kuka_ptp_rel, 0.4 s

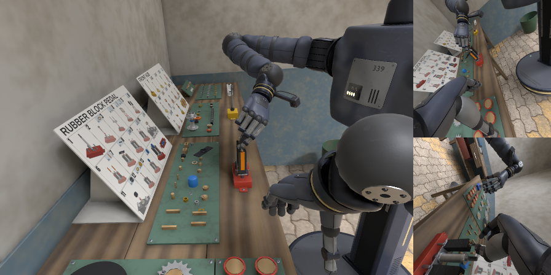R joints 101 48 -109 140 29 -52 38, 449 -62 144, 59 -5 -81, 31 94 17, 5, tips 15 33 124, 15 61 126, 7 43 72, -10 40 65, -22 40 59. L joints 52 48 -29 92 99 -102 -59, 496 265 140, 1 0 -100, 11 99 0, 96, tips 15 12 123, 21 -106 124, 4 -106 125, -13 -107 122, -28 -104 102. Torso joints 642. Base. Camera 708 494 447, -24 -87 -42, -95 30 -7

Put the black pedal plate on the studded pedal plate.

R: PTP_REL {A1 3.49, A2 0.37, A3 1.41, A4 0.30, A5 5.39, A6 0.19, A7 -1.54}
R: SET_middle({middle_x 0.0, middle_y -0.1, middle_z 1.1})
